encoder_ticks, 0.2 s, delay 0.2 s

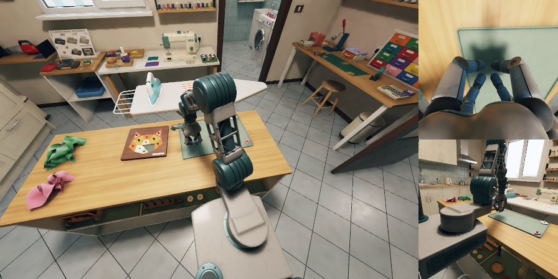R joints -6 -13 21 118 0 41 64, 550 130 75, 0 0 -100, 70 -71 0, 22, tips 0 -21 157, 20 0 157, 0 20 157, -21 0 157. Torso joints 566. Base. Camera 14 147 751, 61 -13 -78, -21 -98 0
1975,1903,2289,3387,2051,2515,2781,22,0,-21,157,20,0,157,0,20,157,-21,0,157,566,0,0,2048

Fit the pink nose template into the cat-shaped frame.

2138,1888,2239,3462,2054,2492,2420,22,0,-22,158,21,0,158,0,20,157,-21,0,157,566,0,0,2048
